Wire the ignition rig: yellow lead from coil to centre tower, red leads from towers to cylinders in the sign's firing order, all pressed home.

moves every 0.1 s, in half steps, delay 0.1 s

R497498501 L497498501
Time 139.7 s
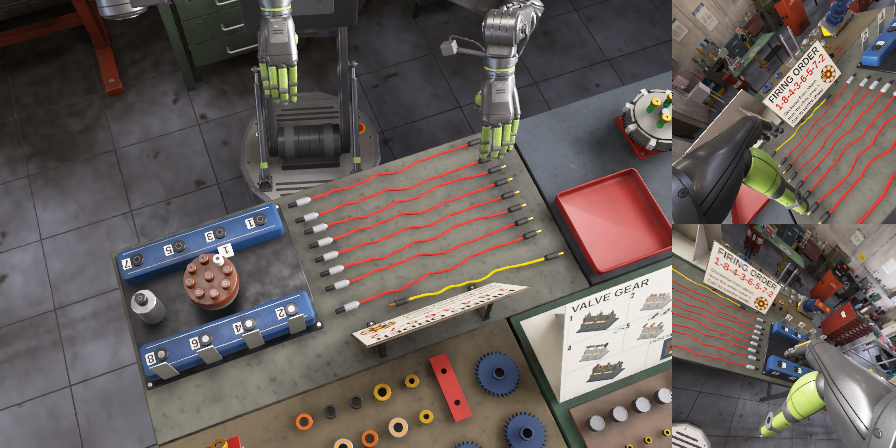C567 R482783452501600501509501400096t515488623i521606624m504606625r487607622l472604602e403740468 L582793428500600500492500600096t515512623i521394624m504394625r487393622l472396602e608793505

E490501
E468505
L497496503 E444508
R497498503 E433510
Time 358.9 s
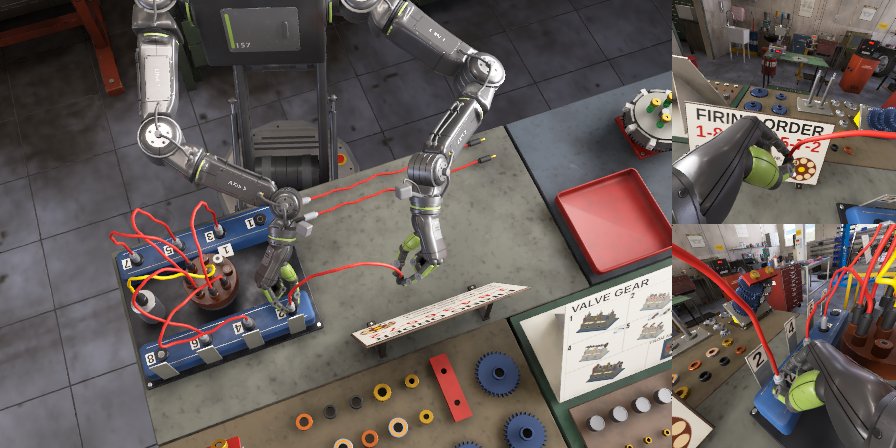C567 R484846348544570444423498436001t518537624i516562626m507545562r490543556l478542551e414800421 L542815354447571453434500575002t515465624i516441626m507455563r490457556l478458550e584797463

R494522516
R500522514
R504520510
R502506506
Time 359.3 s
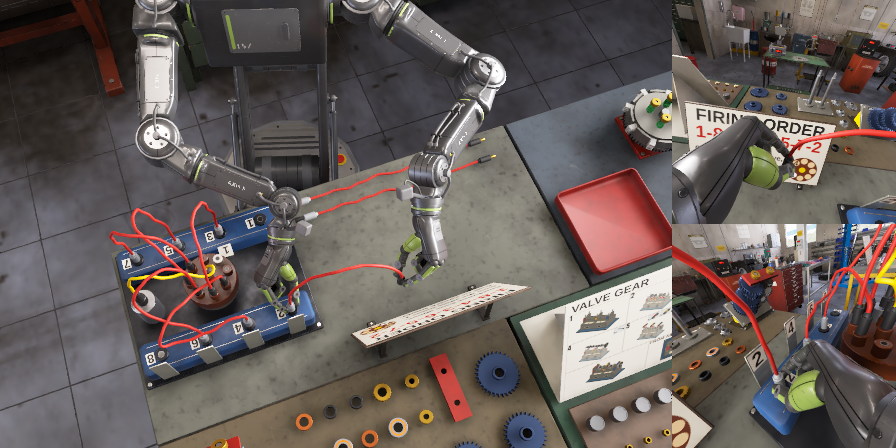C567 R484847348544570444423497436001t519537624i516561626m507545562r490543556l478542551e413800421 L542815354447571453434500575003t515466624i516441626m507455563r490457556l478458550e584797463

R500494502
R500492500
hold
hold
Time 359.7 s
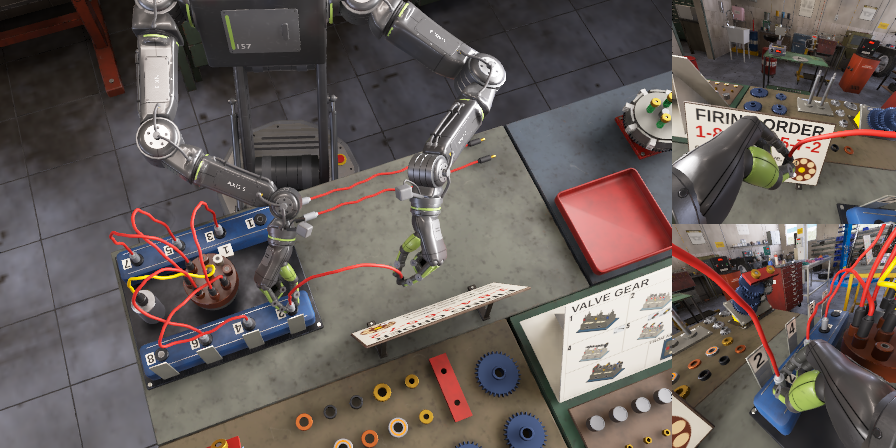C567 R484846348544571445423498436001t516537624i516561625m507545562r490543556l478542551e414799421 L542815354447571453434500575003t515466624i516441626m507455563r490457556l478458550e584797463

Rt504528487i506469486r499500499
hold
Rt502515495i503484495
Rt499500500i500499500r501500500
Rt500498500i500502500
Rt500496499i499503499
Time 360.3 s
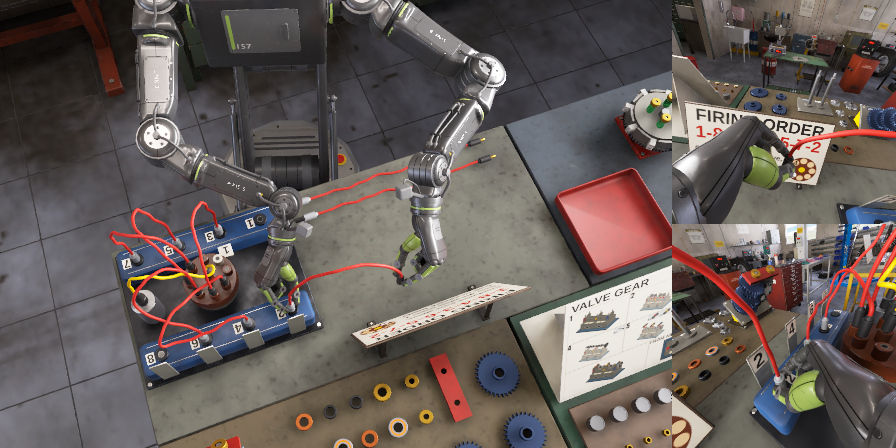C567 R484846348544571446423499436004t516535624i515563626m507545562r490543556l478542551e414799421 L542815354447571453434500575003t515466624i516441626m507455563r490457556l478458550e584797463

Rt500493500i500504499m500500502r500499502l500499501
Rt500493500i500504499m500497504r499499503l501497503
Rt499495501m500500506r499498507l500499504
Ri500499500m499500506l500499503
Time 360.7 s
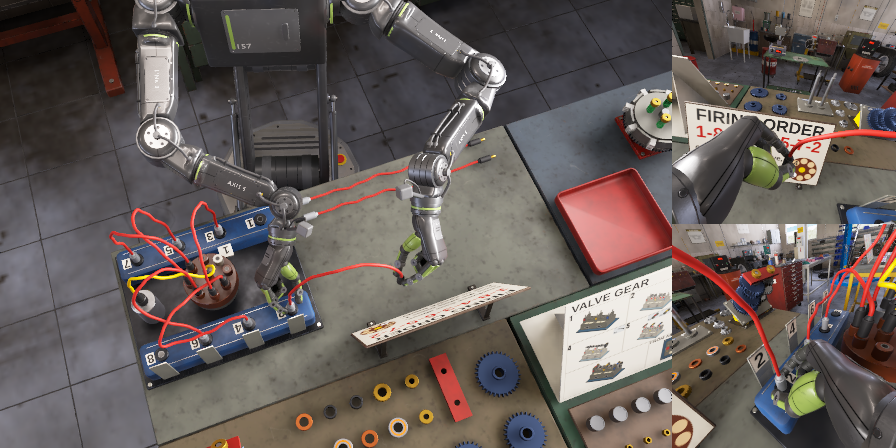C567 R485846348544571446423499436012t516529624i515568625m507543565r490542558l478540553e414799421 L542815354447571453434500575003t515466624i516441626m507455563r490457556l478458550e584797463

R496496502m499500506l500501504
R496494502m500500503r500500502l501499505
R488476514m500500502r500500502l501499504
R471450537500500498500m500500502r500500502e454472493
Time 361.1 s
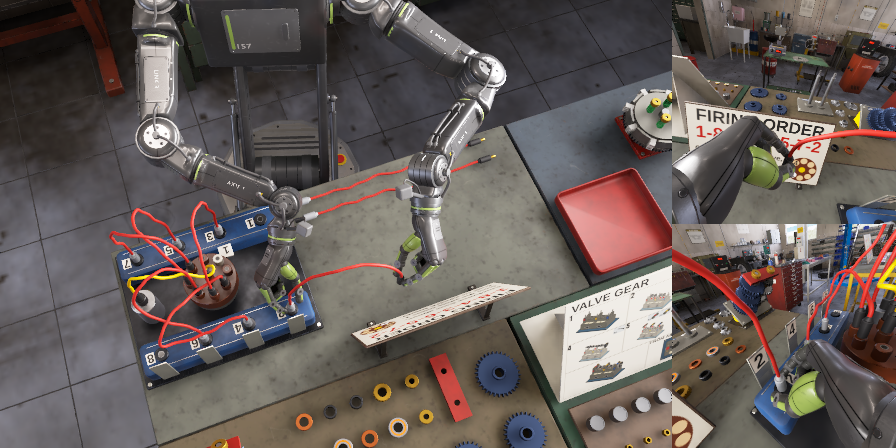C567 R484845348544571446423499436013t515527625i515567625m506544571r490540563l479540558e414799421 L542815354447571453434500575003t515466624i516441626m507455563r490457556l478458550e584797463

R463424547500498498500m500500502r500500502e444458492
R471406541500496498500m500500502e454452493
R483394532500494498500m500500502e464452497
R487392528502492500500e468448499
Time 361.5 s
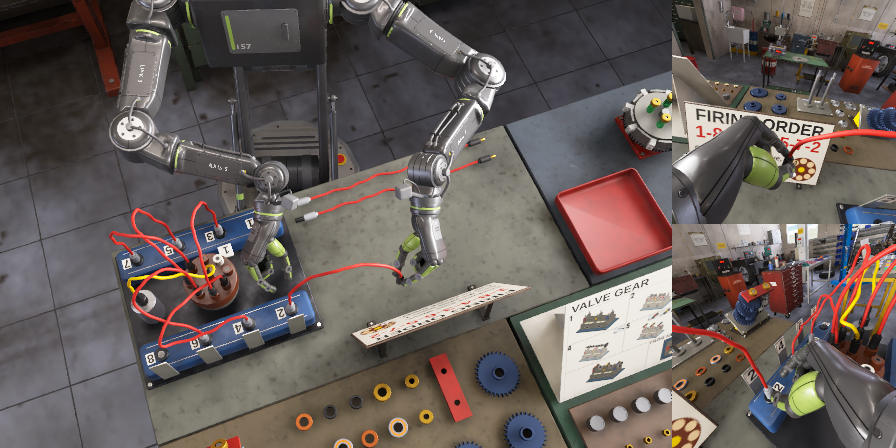C567 R478828356546570446424500435013t515527625i515566625m506543573r490540566l479539559e403791420 L541815354447571453434500575003t515466624i516441626m507455563r490457556l478458550e584797463

R485390528502490500500e466444501
R479394531500486500500e460446505 Le498502496
R471394535500484500500e454448509 L478488517
R465400537500482500500e450454513 L447476545
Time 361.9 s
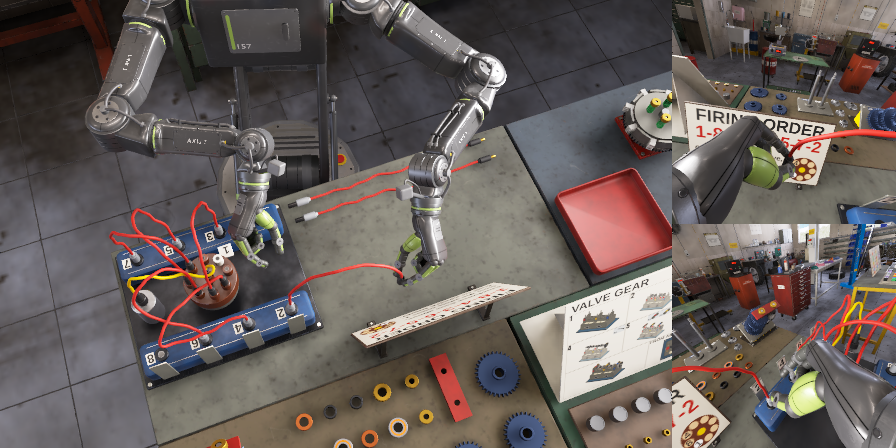C567 R475805362551570450430500428013t515527625i515566625m506543574r490540566l479539559e395780420 L542815354447571453433500575003t515466624i516441626m507455563r490457556l478458550e584797463

R457404543500480500500e441458520 L424466564
R449412547500476500500e431466526 L416464570t500488497i502513496
R437428552502474500500e419478534 L412468566t501486496i503515495
R427440556502472500500e403486547 L408472559500500502500t501483494i503517493
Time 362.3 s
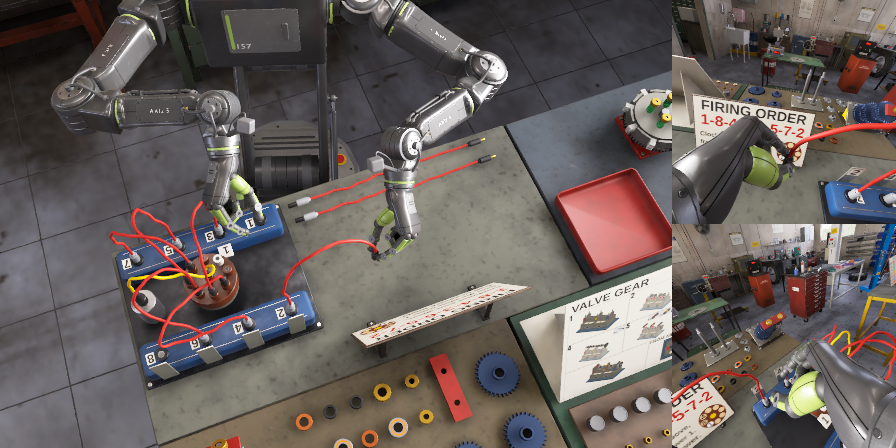C567 R466785371558571459443499418013t515527625i515566625m506543574r490540566l479539559e382771424 L526808367448571453433500574003t515466624i516441626m507455563r490457556l478458550e585796464

R418458560502472500500 L403478549t502481493i503519492
R412474562500472500500 L399482541t502479492i503521491
R410486562500472498500 L393488533t503477491i504523490
R408496561502470498500 L391494523502500500500t502484494i503517494e432504428
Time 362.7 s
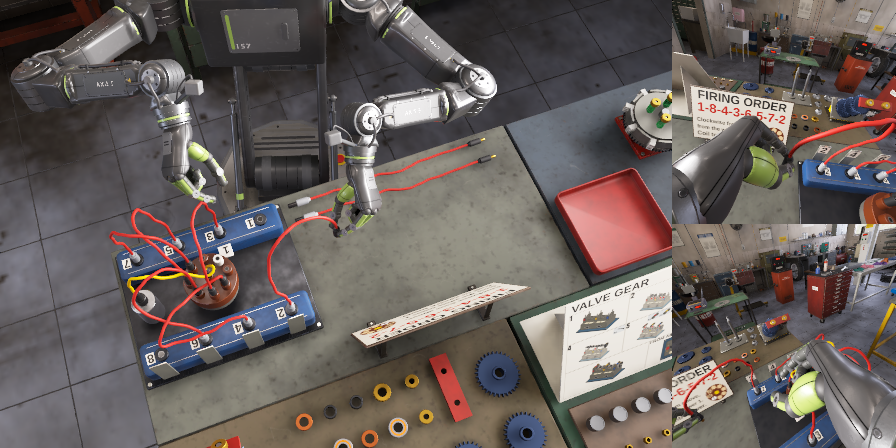C567 R448777384565571471460499408013t515527625i515566625m506543574r490540566l479539559e360770436 L506804377447571453433500574002t514465624i516442626m507455563r490457556l478458550e579797456

R406504559502470500500 L390498515t502490497i502511497e418500426
R407512556500472500500 L390500509502500500500i500511496e410502430
R409526550500472498500 L390506503502502500500i501512496e406504438
R411542542500472500500 L394508499502502500500e403504447
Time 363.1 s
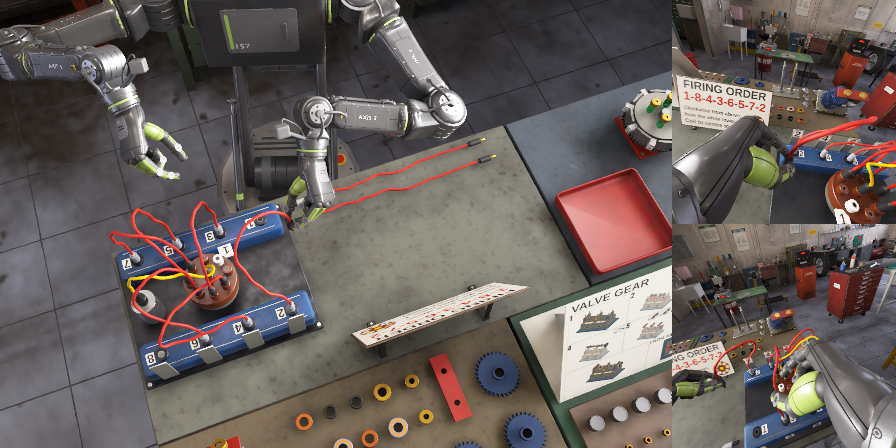C567 R428779397569571486480500402013t515527625i515566625m506543574r490540566l479539559e340776459 L482805379448571453433500574003t515466624i516441626m507455563r490457556l478458550e562798440

R419558530500476500500 L396514495e401502455
R432576518500480500500 L398520493e403506465
R446588509500482500500 L402526485500500500500e403506473
R458598503500486500500 L407536474e411512482
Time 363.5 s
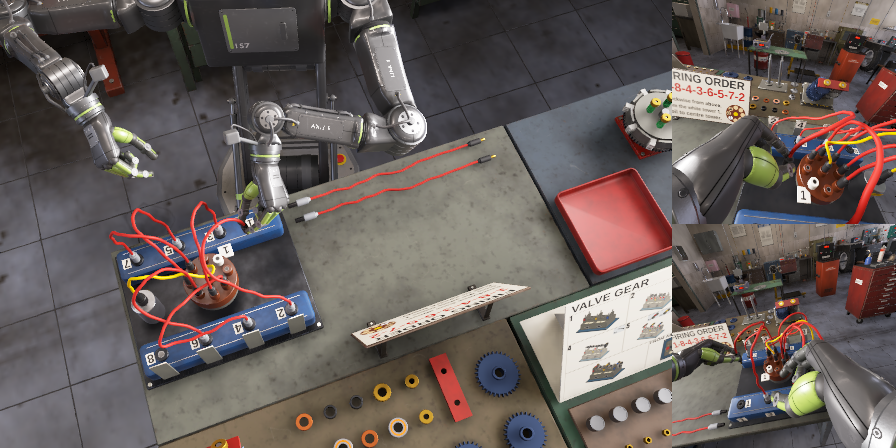C567 R412794403571570498497500400013t515527625i515566625m506543574r490540566l479539559e331780483 L459808378448572454433500575003t515466624i516441626m507455563r490457556l478458550e542799430

R472604499500488502500 L415540468t501488496i502512496e416512488
R486606498500492502500 L425534468t501485495i502515495e424510494
R496602498498494502500 L437526474t501483494i503517494e436506498
R500596498 L451518479t502481493i504519492e448500499
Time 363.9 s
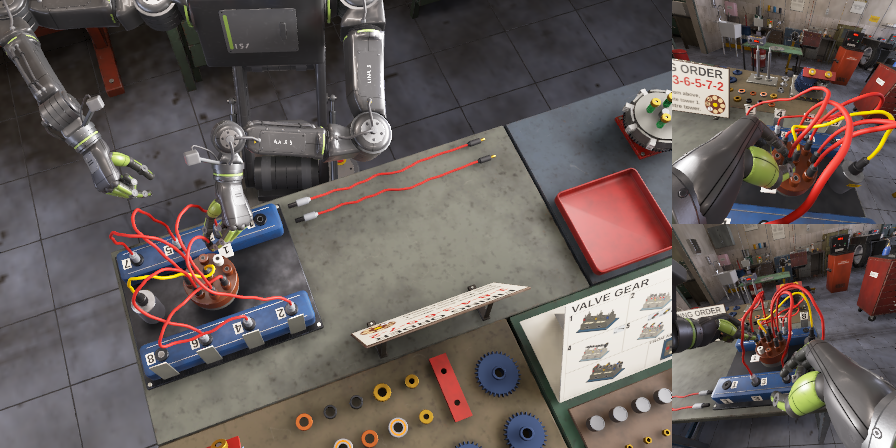C567 R406816403571570504505500400013t515527625i515566625m506543574r490540566l479539559e330781490 L441816371449572454433500574002t515466624i516441626m507455563r490457556l478458550e523801427

R502570498 L472510487t502479492i504521491
R502530500500500500500 Lt502481493i503519492
L502498502t501488496i499512496
Lt502489497i499511496
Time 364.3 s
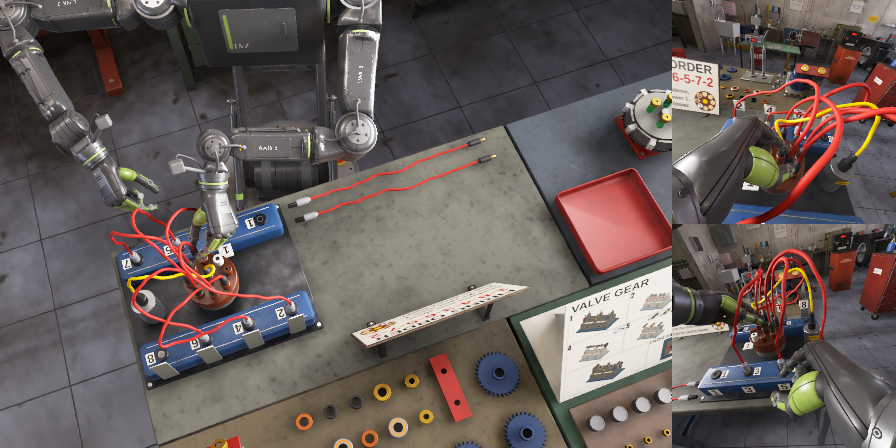C567 R406828402571570504506500400013t515527625i515566625m506543574r490540566l479539559e330782488 L435819368448572454433500574002t515465624i518442626m507455563r490457556l478458550e516801427

hold
R502498502
hold
L504498500
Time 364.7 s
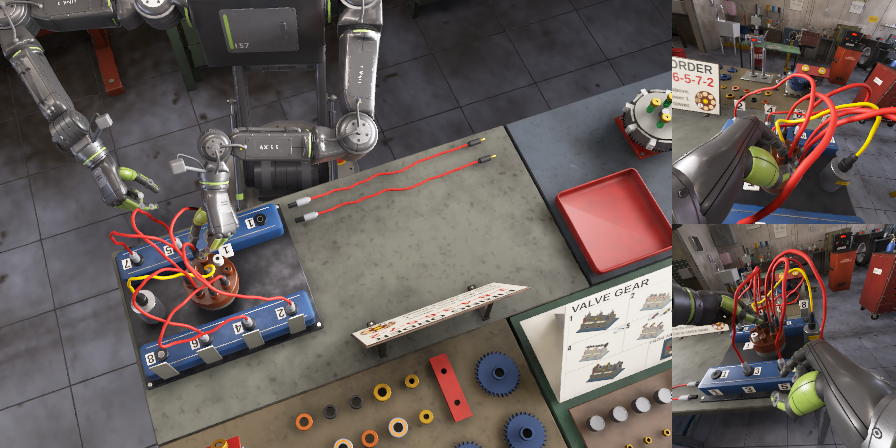C567 R406828402571571504506500400013t515527625i515566625m506543574r490540566l479539559e330782488 L435819368448572454433500574003t516466625i516442626m507455563r490457556l478458550e516801427

L506498502
L506498502
hold
hold
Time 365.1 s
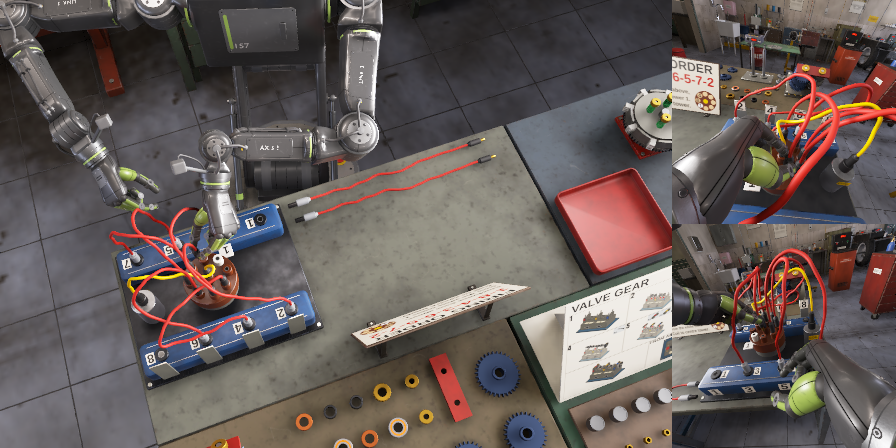C567 R406828402571571504506500400013t515527625i515566625m506543574r490540566l479539559e330782488 L436819368448572454433500574003t516466625i516442626m507455563r490457556l478458550e517801427

L506504508
L510510514
L508510510
L504504506
hold
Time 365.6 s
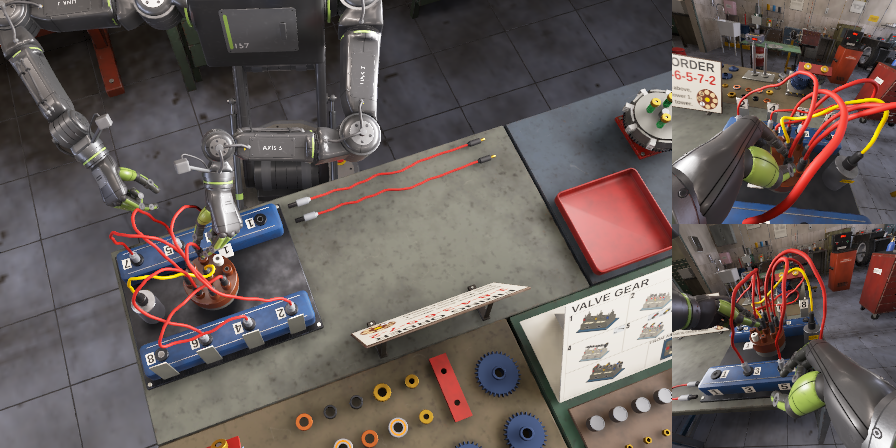C567 R406828402571571504506500400013t515527625i515566625m506543574r490540566l479539559e330782488 L437821369448572454433500574003t516466625i516442626m507455563r490457556l478458550e518803428

hold
Lt500488496
hold
hold
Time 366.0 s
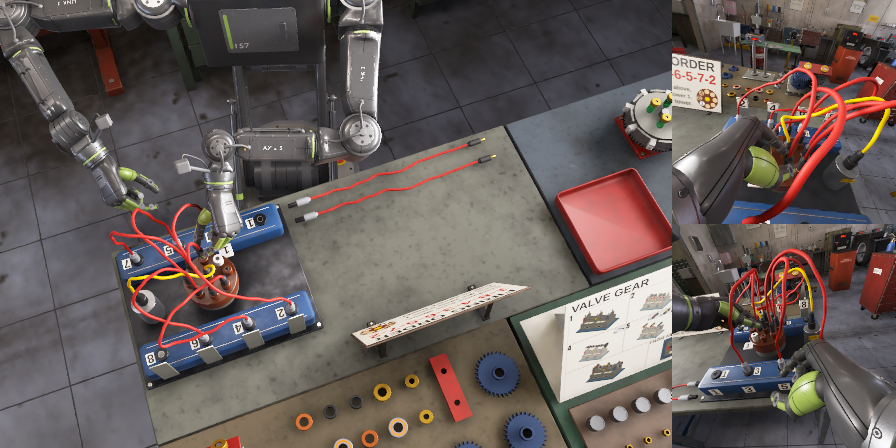C567 R406828402571571504506500400013t515527625i515566625m506543574r490540566l479539559e330782488 L437821369448572454433500574003t516466624i516442626m507455563r490457556l478458550e518803428

L500500500
hold
L502504500
L502504502
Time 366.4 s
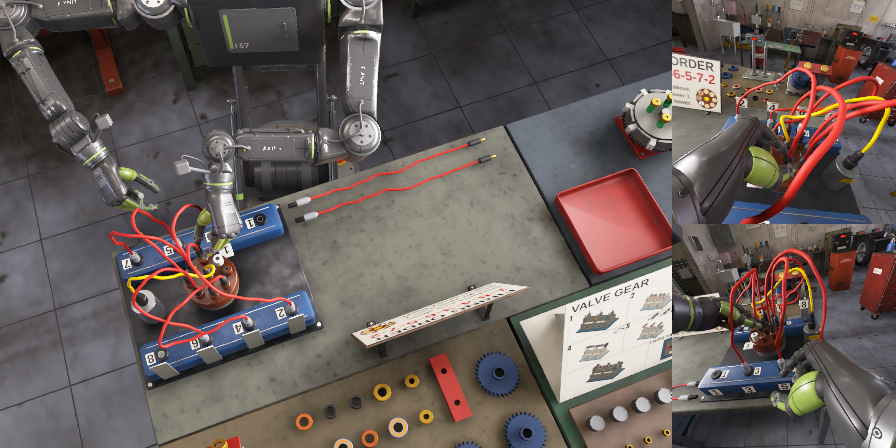C567 R406828402571571504506500400013t515527625i515566625m506543574r490540566l479539559e330782488 L437821369448572454433500574003t516466624i516442626m507455563r490457556l478458550e518803428

L502506502
L502504502
L502506502
L502504504
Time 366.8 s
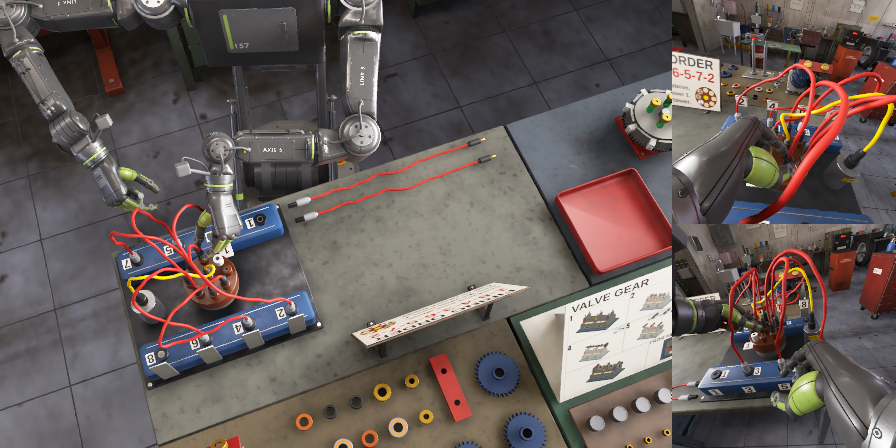C567 R406828402571571504506500400013t515527625i515566625m506543574r490540566l479539559e330782488 L437823369448572454433500574003t516466624i516442626m507455563r490457556l478458550e518804428

hold
L502498502t499489496
hold
hold
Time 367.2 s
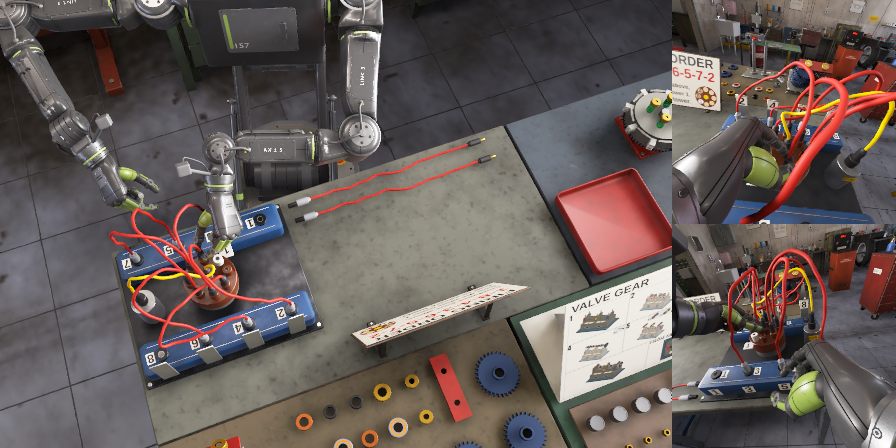C567 R406828402571571504506500400013t515527625i515566625m506543574r490540566l479539559e330782488 L437823369448572454433500574003t516466624i516442626m507455563r490457556l478458550e518805428

Li502511497
hold
Lt500486496i502513496
L500502502t500482494i502517493
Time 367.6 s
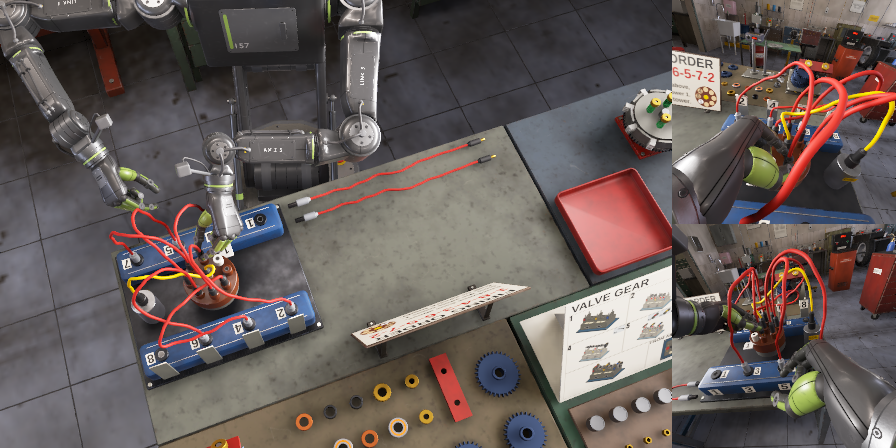C567 R406828402571571504506500400013t515527625i515566625m506543574r490540566l479539559e330782488 L437823369448572454433500574003t515466624i516441626m507455563r490457556l478458550e518804428

L500508504t501482494i503518493
L500518506502500500500t501480493i504520492
L500524506t501476491i504523490
L498524508t502473488i503527487
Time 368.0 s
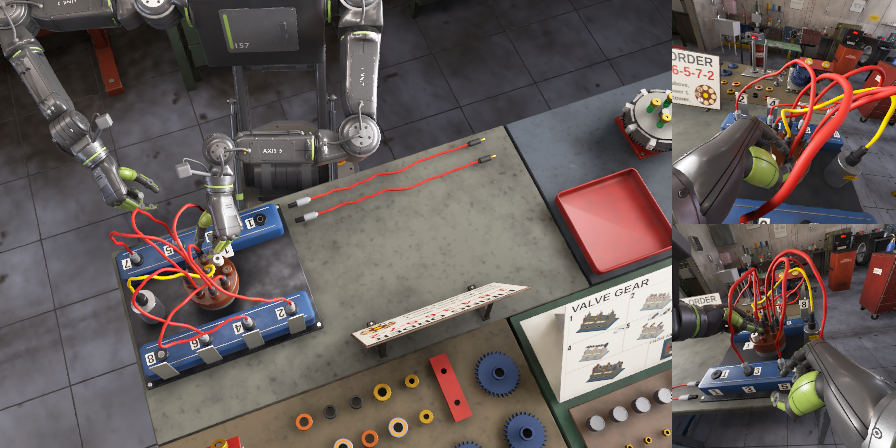C567 R406828402571571504506500400013t515527625i515566625m506543574r490540566l479539559e330782488 L436825369448572454433499574002t516465624i520442626m507455563r490457556l478458550e518805429

L496526510t502470486i502530484
L496524502t503468484i504534482e494502500
L498522496t504466482i507538478
L504522496
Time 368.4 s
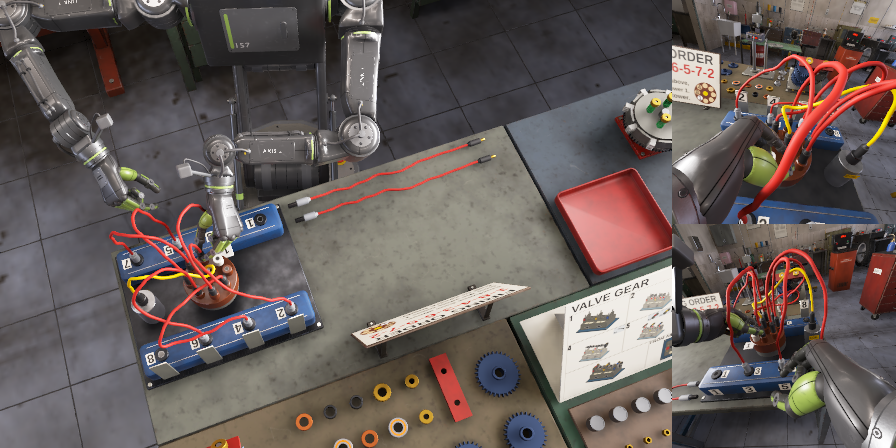C567 R406828402571571504506500400013t515527625i515566625m506543574r490540566l479539559e330782488 L436827369448571453433500574000t515464623i516441626m507455563r490457556l478458550e518806429

L510522498
L510524504i507537479
L508522510
L504522508
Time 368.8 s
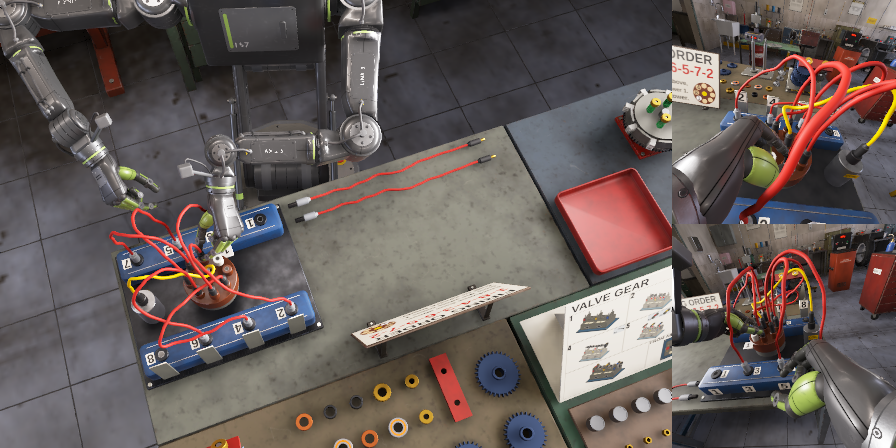C567 R406828402571570504506500400013t515527625i515566625m506543574r490540566l479539559e330782488 L437827370447571453434500575001t517464623i517442626m507455563r490457556l478458550e519806429

L500520506
L500508502
L500498498
L502496500
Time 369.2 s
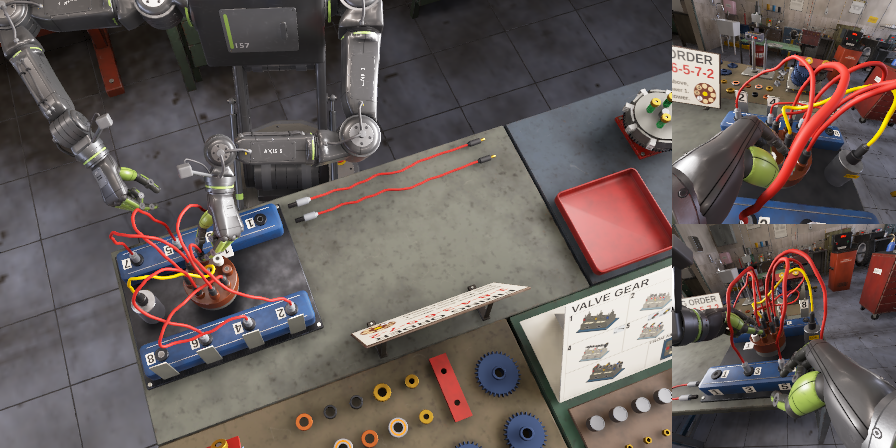C567 R406828402571571504506500400013t515527625i515566625m506543574r490540566l479539559e330782488 L436826369448572454433500574001t516464623i517442626m507455563r490457556l478458550e518806429

L502498500
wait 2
Lt504473488i505529486
Lt501490497i501510497
Lt500501500i500499500
Lt500503500i500497500
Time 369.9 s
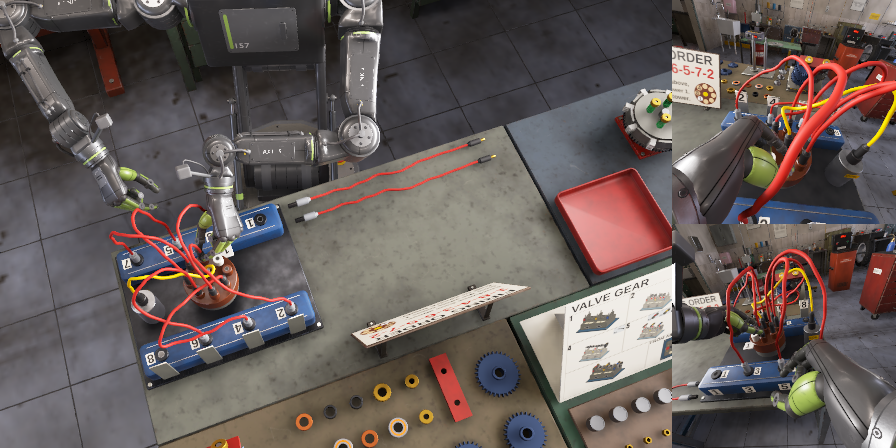C567 R406828402571571504506500400013t515527625i515566625m506543574r490540566l479539559e330782488 L436826369448572454433499574002t515465624i516441626m507455563r490457556l478458550e518806429

Lt500504500i500495500
Lt500505500i499494499m500501505r500502504l500501503
Lt501505500m500501504
Lt500502501i499498500m499501508r500502507l501502506
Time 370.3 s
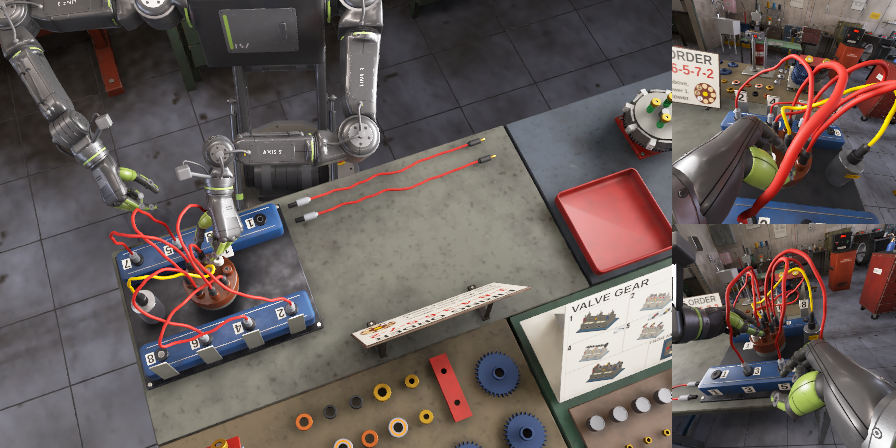C567 R406828402571571504506500400013t515527625i515566625m506543574r490540566l479539559e330782488 L436827369448573454433499574009t514470624i516436625m507456565r490458557l478459552e518806429

L502496504l500501503
L502494504t500499500i500501500m499499504
L506486504m500500502r500500502l500500502
L526460517m500500502r500500502
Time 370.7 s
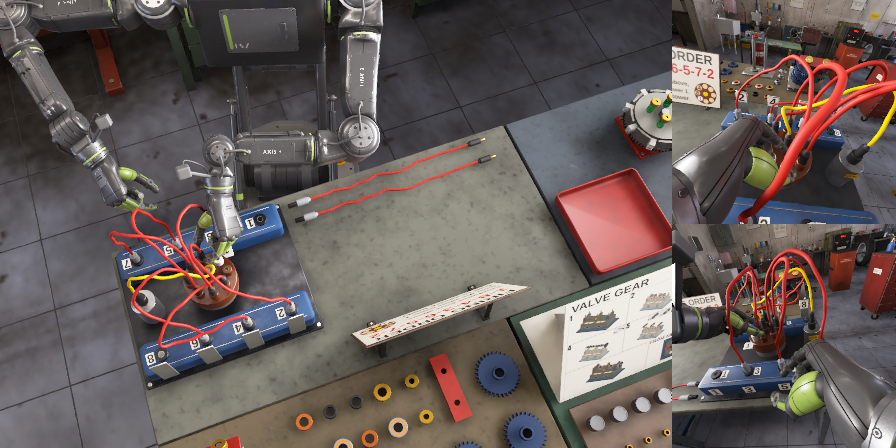C567 R406828402571571504506500400013t515527625i515566625m506543574r490540566l479539559e330782488 L436826369448572454433499574011t515471624i515434625m506456571r490459563l478460556e518806429

R502490506 L549430529m500500502r500500502e544470493
R503456522 L555408527m500500502r500500502l500500502e546458491
R507420538500498502500 L553402519500502498500e536452491
R523404531498496508500 L567416520504506490500e544452495
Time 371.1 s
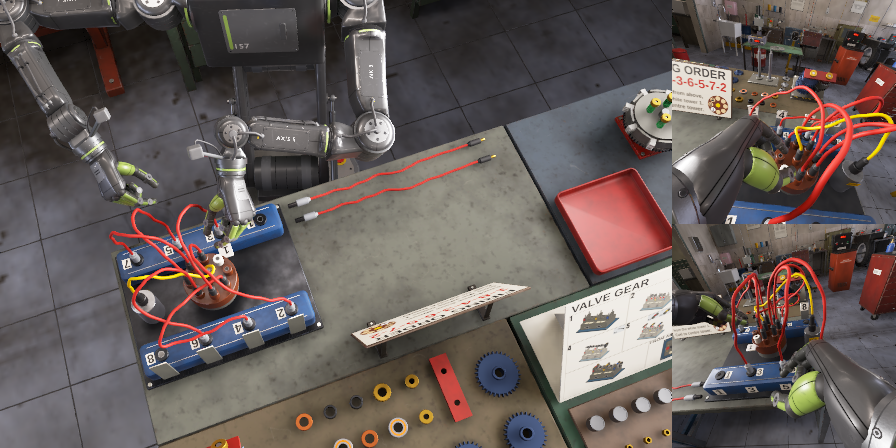C567 R406823405571571504506500400013t515527625i515566625m506543574r490540566l479539559e330781490 L445811374448572454433499575010t515471624i515435625m506457573r490460565l478461558e525800427

R544404513496494518500 L587434524510510484500l501500501e564456502
R568418488497492526500 L599454523511512480500e572464510
R583428470495492532500 L605462523511512478500e574464516
R591438460495492536500 L607468523511512478500e577468522
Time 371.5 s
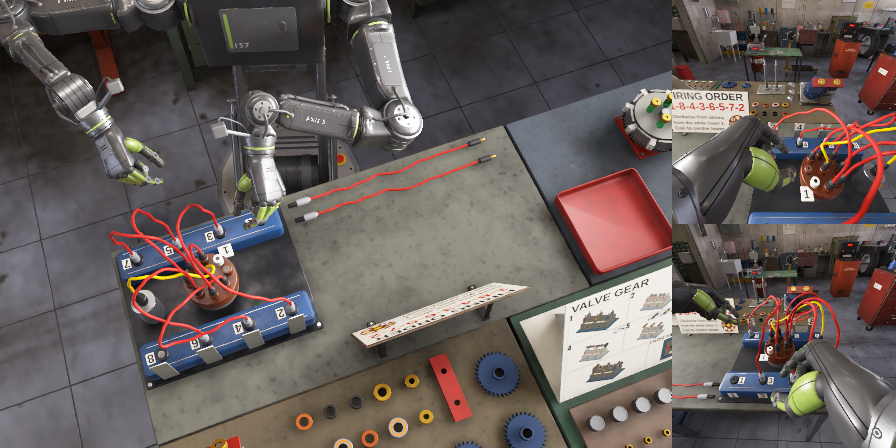C567 R416804406559580505511499401013t515527625i515566625m506543574r490540566l479539559e331781484 L464799379455581463439502579010t515471624i515435625m506457574r490459566l479461560e538792428

R591446458493492536500e564480348 L607470527513512478500e579470528
R591450458493492536500e582460360 L605468529513514478500e581458536
R589452458493492536500 L605468531511514476500e583450542
R591456458493492536500 L605474531511512476500
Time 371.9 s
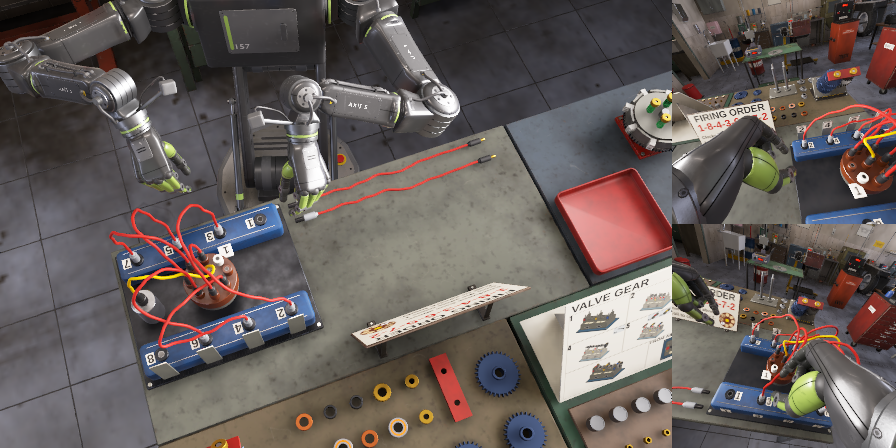C567 R434794395536593504517498402013t515527625i515566625m506543574r490540566l479539559e344777452 L487793385466591475447504585010t515471624i515435625m506457574r490459566l479461560e556784434

R591456456493492536500 L605474529511512478500
R593458455493492536500 L605476527513514478500e570460560
R591458456493492536500 L605474527513512478500e564456562
R589458458491492536500 L605472529511512476500
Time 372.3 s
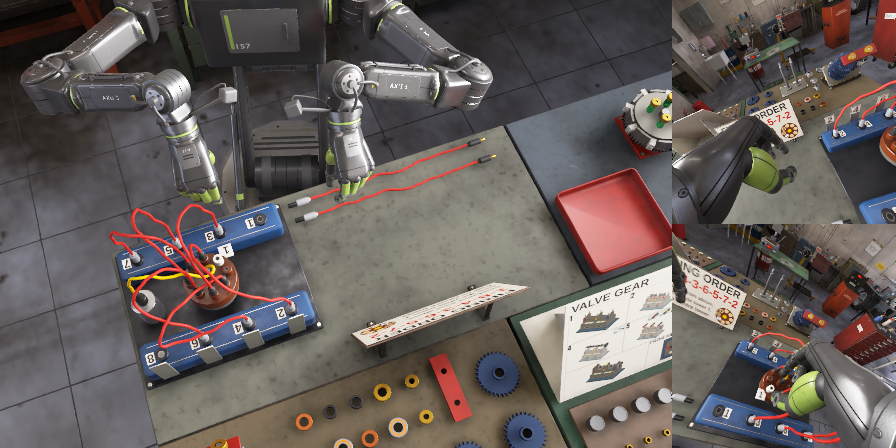C567 R452785385510599502524499403013t515527625i515566625m506543574r490540566l479539559e369765432 L510788391480597486456504590010t515471624i515435625m506457574r490459566l479461560e572776445

R581460460491492532500 L603474527511512476500
R549478475495494520500 L603476527513512476500
R516492492 L601474527513512476500
L595474527511512478500
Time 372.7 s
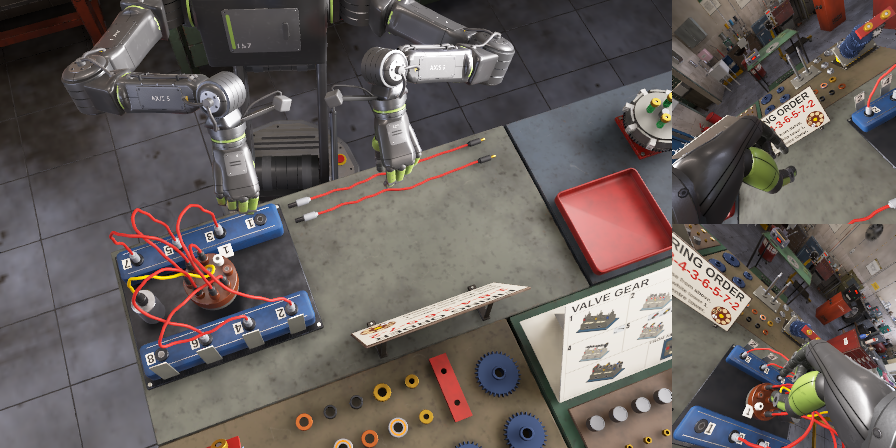C567 R466779377490600498528501404013t515527625i515566625m506543574r490540566l479539559e393754425 L534783397496600496465502594010t515471624i515435625m506457574r490459566l479461560e582772458

L587476528511512478500
R496498504 L557484518508508486500
hold
hold
